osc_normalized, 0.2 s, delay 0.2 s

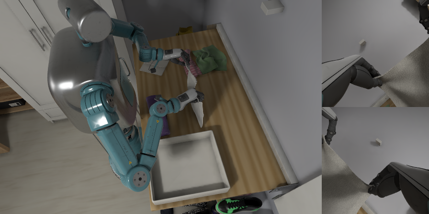R 449 -163 1068, 61 17 -77, 76 15 64, 0, tips 15 36 125, 21 50 125, 5 47 125. L 451 70 1067, 63 -12 -76, -76 10 -64, 0, tips 15 -38 126, 22 -53 127, 5 -49 125. Base. Camera 252 -715 1915, 2 55 -84, 98 -19 -11

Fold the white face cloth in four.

[0.000, 0.000, 0.000, 0.000, 0.000, 0.000, 1.00, 0.000, 0.000, 0.000, 0.000, 0.000, 0.000, 0.000, 0.000, 0.000, 0.000, 0.000, 0.000, 0.000, 0.000, 0.000, 1.00, 0.000, 0.000, 0.000, 0.000, 0.000, 0.000, 0.000, 0.000, 0.000, 0.000, 0.000, 0.000]
